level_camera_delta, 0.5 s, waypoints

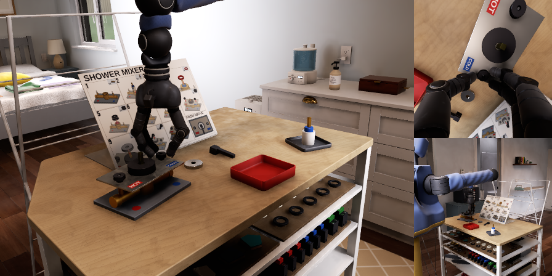R -128 321 844, -3 100 1, -97 -3 23, 26, tips 0 -25 177, 15 23 178, -15 23 178. Camera 420, -1 33 94, 100 4 0

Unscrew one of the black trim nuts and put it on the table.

R501506500500509500499t500500500i500499500m500499500
